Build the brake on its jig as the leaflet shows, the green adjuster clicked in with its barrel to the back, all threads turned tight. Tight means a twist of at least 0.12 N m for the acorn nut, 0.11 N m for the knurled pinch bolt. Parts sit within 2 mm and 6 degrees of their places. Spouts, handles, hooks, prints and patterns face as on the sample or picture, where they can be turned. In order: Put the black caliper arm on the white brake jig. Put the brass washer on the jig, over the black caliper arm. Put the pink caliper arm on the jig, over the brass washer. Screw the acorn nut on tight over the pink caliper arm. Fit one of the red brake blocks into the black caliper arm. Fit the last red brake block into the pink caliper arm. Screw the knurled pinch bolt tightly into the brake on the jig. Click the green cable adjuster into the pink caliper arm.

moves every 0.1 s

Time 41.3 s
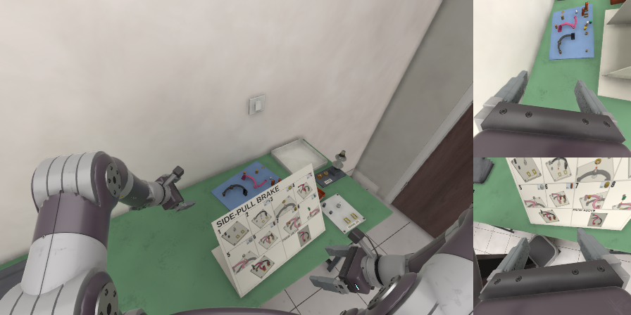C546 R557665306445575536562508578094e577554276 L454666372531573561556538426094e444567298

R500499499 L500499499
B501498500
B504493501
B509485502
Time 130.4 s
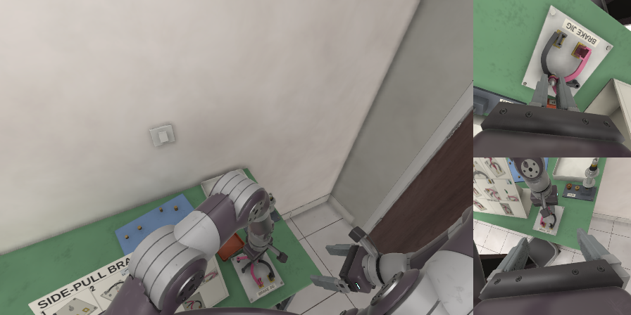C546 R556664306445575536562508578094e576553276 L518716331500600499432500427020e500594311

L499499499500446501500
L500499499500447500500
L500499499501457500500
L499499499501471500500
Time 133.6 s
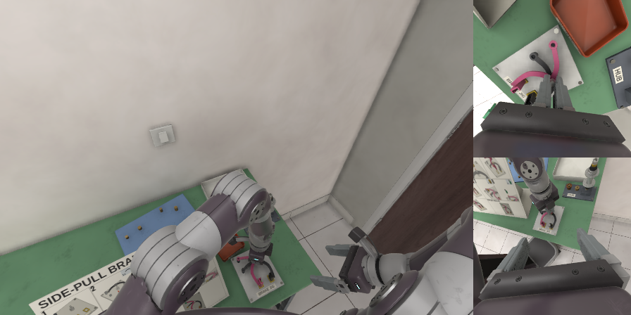C546 R557664306445575536562508578094e576553276 L518716331499600500525500597011e500595311

L500499500500546499500
L499499500500537500500
L499499500500533500500
L499499500500532499500
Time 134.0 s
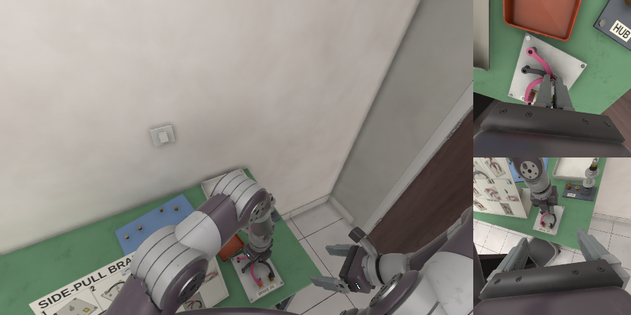C546 R557664306445575536562508578094e576553276 L518716331499600500576500565011e500595311

L499499500500532499500
L499499500500532500500
L499499500500533500500
L499499500500531500500
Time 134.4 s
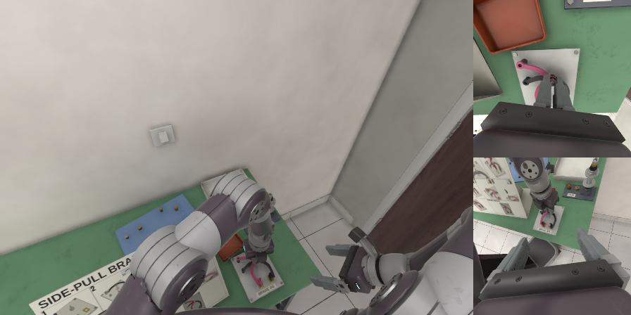C546 R556664306445575536562508578094e576553276 L518716331500600500599500516011e500595311

L499499500500523500500
L499499500500516500500
L499499499500497500500
hold
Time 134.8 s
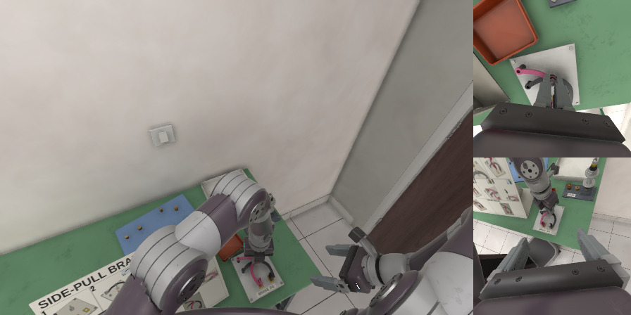C546 R556664306445575536562508578094e576553276 L518716331500600500600500505011e500595311

hold
hold
hold
L499499500500506500500
L500500500500513500500
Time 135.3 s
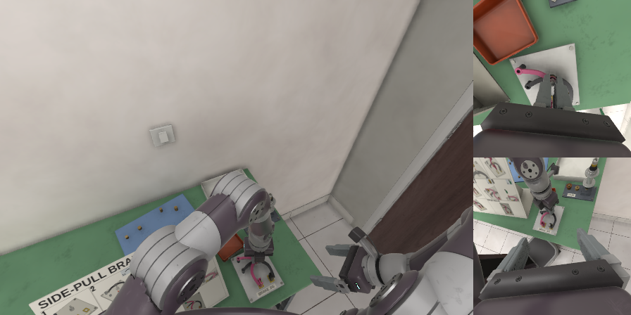C546 R556664306445575536562508578094e576553276 L518716331500600499600500500011e500595311

L500500500500515499500
L500500500500515499500
L500500500500510500500
hold
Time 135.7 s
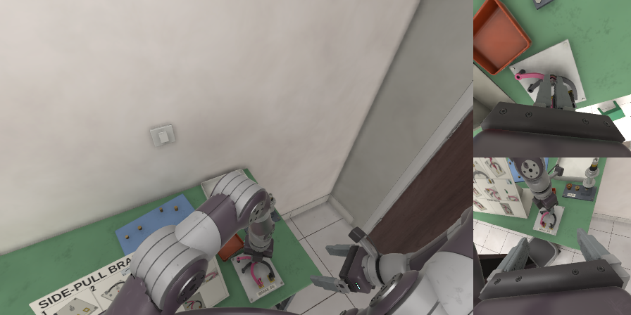C546 R557664306445575536562508578094e576553276 L518716331500600499599500485011e500595311

hold
L499499499500500500500
hold
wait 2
L499499499500500500510
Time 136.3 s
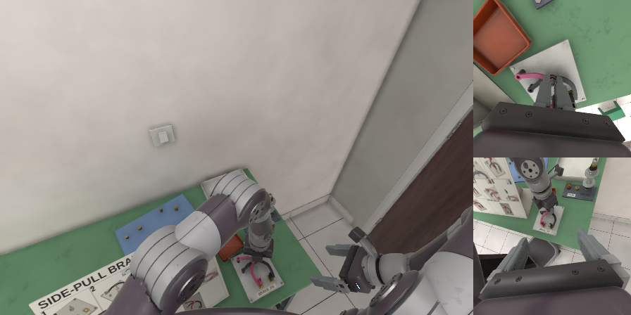C546 R557664306445575536562508578094e576553276 L518716331499600499599500484011e500595311

L499499499500501500509
L499499500501501499500
hold
hold
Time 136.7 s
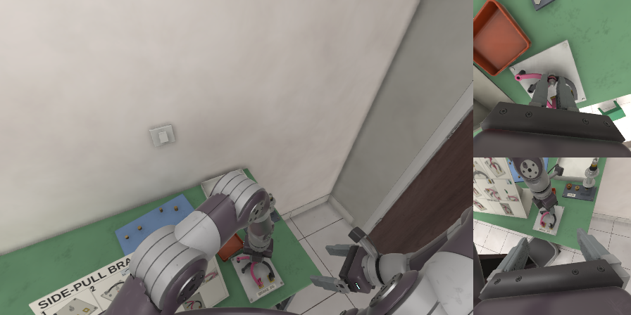C546 R556664306445575536562508578094e576553276 L518716332500600500599500484020e500595311

hold
L499494498
L499487498499499501500
L499479498
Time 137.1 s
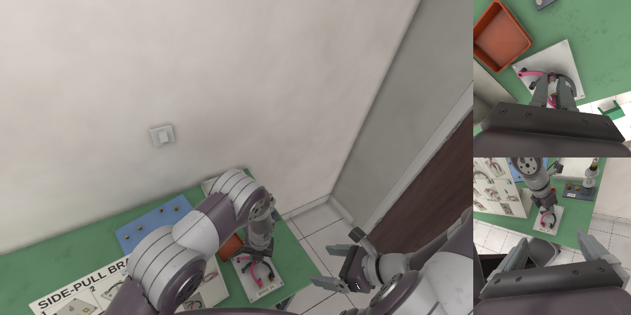C546 R556664306445575536562508578094e576553276 L518713331499600499599500484020e500593311

L499476499499498500500
L497482500499495500500
L495490502498491501500
L493495503497486501500
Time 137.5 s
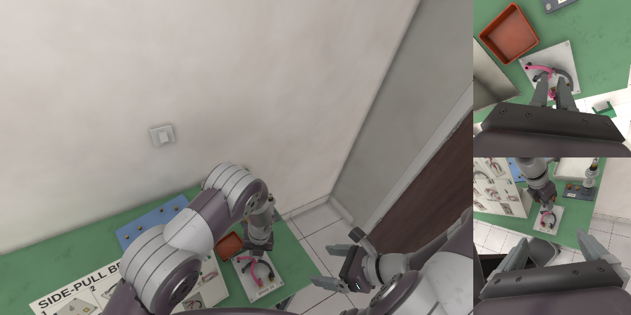C546 R557664306445575536562508578094e576553276 L517706332499600497600501494020e498586310

L492497504496483501500
L492497504496483501500
L492497504496482501500
L491498504496482501500
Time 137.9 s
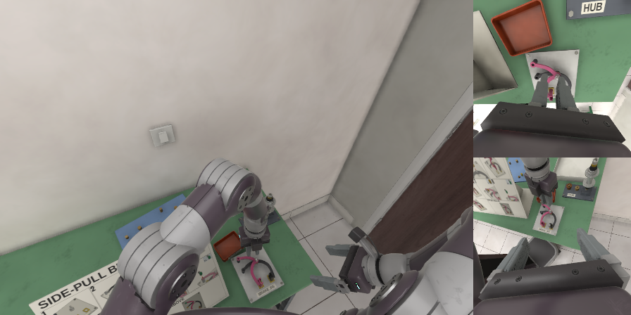C546 R557664306445575536562508578094e576553276 L513705334499600490598503521020e494587313

L491498504496482501500
L491498504496482501500
L491498505496482501500
L491498505496482500500
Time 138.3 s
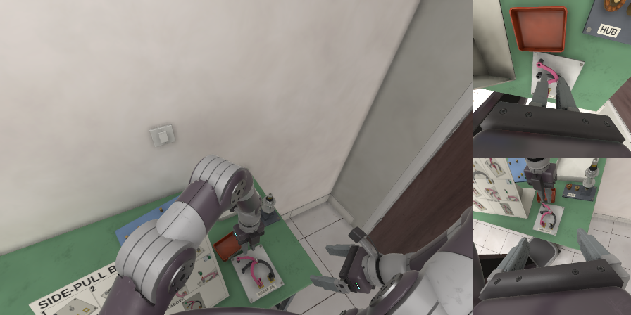C546 R557664306445575536562508578094e576553276 L510705336502599484588506547020e491588316

L491498504496482500500
L490498505495482501500
L491498505495482501503
L491498505496482501500
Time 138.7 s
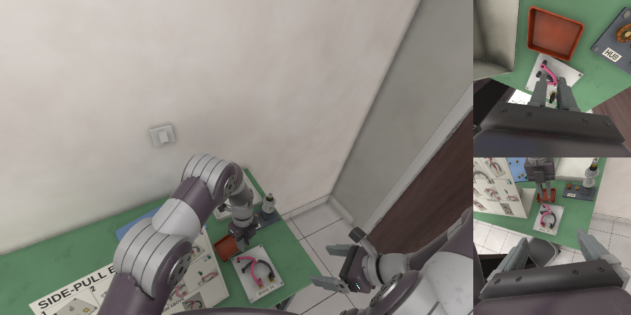C546 R557664306445575536562508578094e576553276 L506704339506597478572511568023e486589319

L491498505496482501500
L491498506496482501500
L490499506496482501500
L490499506496482501500
